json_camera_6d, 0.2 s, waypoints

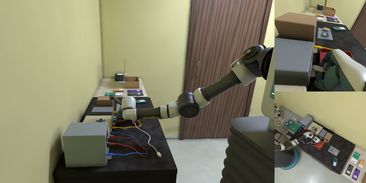R -126 188 1153, -47 81 36, 22 -29 93, 8, tips 17 30 107, 18 63 108, 6 43 74, -10 40 66, -21 39 60. Base. Camera 538, 1 -96 -30
{"arm": {"position": [-0.126, 0.188, 1.153], "rotation": [-0.856, -0.515, 0.047, 0.223, -0.286, 0.932], "gripper": 0.008, "thumb": [0.017, 0.030, 0.107], "index": [0.018, 0.063, 0.108], "middle": [0.006, 0.043, 0.074], "ring": [-0.010, 0.040, 0.066], "little": [-0.021, 0.039, 0.060]}, "base": [0.000, 0.000, 0.000]}

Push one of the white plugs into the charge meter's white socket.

{"arm": {"position": [-0.126, 0.188, 1.153], "rotation": [-0.856, -0.515, 0.047, 0.223, -0.286, 0.932], "gripper": 0.006, "thumb": [0.017, 0.029, 0.107], "index": [0.018, 0.058, 0.108], "middle": [0.006, 0.044, 0.074], "ring": [-0.010, 0.040, 0.066], "little": [-0.021, 0.039, 0.060]}, "base": [0.000, 0.000, 0.000]}
